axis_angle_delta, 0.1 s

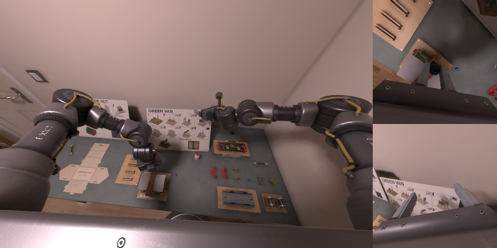R 645 -74 329, 78 36 -50, 42 -91 0, 94. L 378 196 116, 0 0 -100, 40 -92 0, 25. Base. Camera 129 4 806, 64 3 -76, 4 -100 0

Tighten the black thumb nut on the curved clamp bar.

right position: -0.1 0.0 0.1
left position: -0.3 0.0 0.1; rotation: 0.00 0.00 -1.00 32.0; gripper: 0.0
base: 0.0 0.0 0.0
